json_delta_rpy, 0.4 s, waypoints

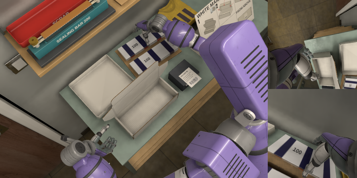R 719 -189 75, 3 12 -99, 98 -21 0, 96, tips 15 -12 123, 21 106 124, 4 106 125, -13 107 122. L 435 338 210, 16 -89 -42, 35 -35 87, 61, tips 15 -9 125, 21 -85 125, 4 -85 125, -12 -86 122. Base. Camera 147 382 1199, 32 -25 -92, -74 -67 -8

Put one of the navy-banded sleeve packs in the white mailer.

{"right": {"position": {"x": -0.4, "y": 1.0, "z": -34.1}, "rotation": {"roll": 0.0, "pitch": -0.1, "yaw": 0.0}, "thumb": {"thumb_x": -0.1, "thumb_y": 0.1, "thumb_z": 0.0}, "index": {"index_x": 0.0, "index_y": -0.1, "index_z": 0.0}, "ring": {"ring_x": 0.0, "ring_y": -0.1, "ring_z": 0.0}}, "left": {"position": {"x": 0.0, "y": 0.1, "z": 0.1}, "grip": 0.64, "thumb": {"thumb_x": 0.1, "thumb_y": 0.4, "thumb_z": 0.0}, "index": {"index_x": 0.0, "index_y": 0.1, "index_z": 0.1}, "ring": {"ring_x": 0.0, "ring_y": 0.2, "ring_z": 0.0}}, "base": {"forward": -0.3, "left": -0.1, "turn_left": 0.0}}
